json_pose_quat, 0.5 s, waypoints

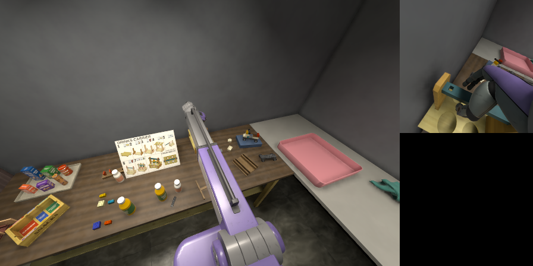R 876 -127 228, 32 5 -95, 0 -100 -5, 43, tips 15 19 122, 23 76 123, 6 76 122, -9 31 76, -18 32 67. Base. Camera 36 145 897, 70 -23 -67, -31 -95 0
{"arm": {"position": [0.876, -0.127, 0.228], "rotation": [0.026, -0.986, 0.004, -0.163], "gripper": 0.043, "thumb": [0.015, 0.019, 0.122], "index": [0.023, 0.076, 0.123], "middle": [0.006, 0.076, 0.122], "ring": [-0.009, 0.031, 0.076], "little": [-0.018, 0.032, 0.067]}, "base": [0.000, 0.000, 0.000]}

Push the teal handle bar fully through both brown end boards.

{"arm": {"position": [0.869, -0.128, 0.270], "gripper": 0.042, "middle": [0.007, 0.076, 0.122], "ring": [-0.008, 0.031, 0.078], "little": [-0.018, 0.032, 0.070]}}
